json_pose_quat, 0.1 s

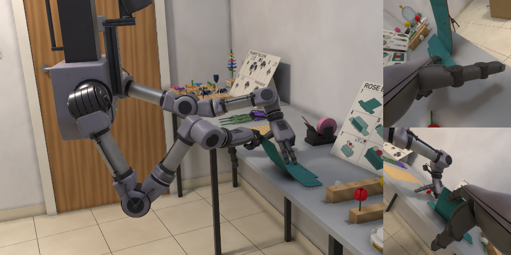R 537 -157 895, 39 35 -85, 70 48 52, 96, tips 15 -13 123, 26 105 124, 5 105 126, -11 40 67, -27 37 60. L 692 27 802, 7 13 -99, -21 97 11, 96, tips 111 -8 76, 30 -142 98, 5 -154 102, -11 -38 59, -27 -36 54. Base. Camera 321 -1599 1419, 2 96 -28, 100 -4 -6
{"right": {"position": [0.537, -0.157, 0.895], "rotation": [0.099, 0.441, 0.855, 0.253], "gripper": 0.096, "thumb": [0.015, -0.013, 0.123], "index": [0.026, 0.105, 0.124], "middle": [0.005, 0.105, 0.126], "ring": [-0.011, 0.040, 0.067], "little": [-0.027, 0.037, 0.060]}, "left": {"position": [0.692, 0.027, 0.802], "rotation": [0.043, -0.105, 0.992, 0.061], "gripper": 0.096, "thumb": [0.111, -0.008, 0.076], "index": [0.030, -0.142, 0.098], "middle": [0.005, -0.154, 0.102], "ring": [-0.011, -0.038, 0.059], "little": [-0.027, -0.036, 0.054]}, "base": [0.000, 0.000, 0.000]}

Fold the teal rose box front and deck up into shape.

{"right": {"position": [0.575, -0.148, 0.916], "rotation": [0.083, 0.467, 0.850, 0.229], "index": [0.026, 0.106, 0.124], "middle": [0.005, 0.107, 0.125]}, "left": {"position": [0.688, 0.029, 0.795], "rotation": [0.036, -0.103, 0.991, 0.081], "thumb": [0.110, -0.008, 0.076], "index": [0.030, -0.143, 0.097], "middle": [0.005, -0.147, 0.109], "little": [-0.026, -0.036, 0.054]}}
